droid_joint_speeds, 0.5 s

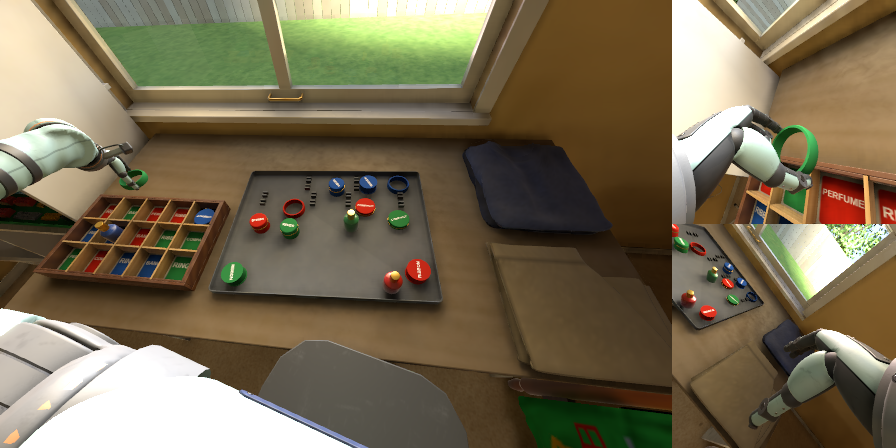R joints 88 147 -61 137 149 -66 9, 298 -363 342, -1 0 -100, 92 39 -1, 81, tips 13 -10 103, 18 89 104, 3 90 105. L joints -12 95 4 76 84 -57 70, 398 729 125, 0 0 -100, -54 -84 0, 41, tips 13 -3 104, 13 -75 105, 5 -38 53. Torso joints 201. Camera 156 27 549, 51 22 -83, 32 -95 -6

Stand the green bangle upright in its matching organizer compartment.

[0.00, -0.01, 0.00, 0.00, -0.01, 0.00, 0.00, 0.00, 0.000, 0.000, 0.000, 0.000, 0.000, 0.000, 0.000, 0.000, 0.000, -0.20, -0.26, 0.15, -0.21, -0.06, 0.26, -0.41, 0.67, 0.000, 0.000, 0.000, 0.000, 0.000, 0.000, 0.000, 0.000, 0.000, 0.000]
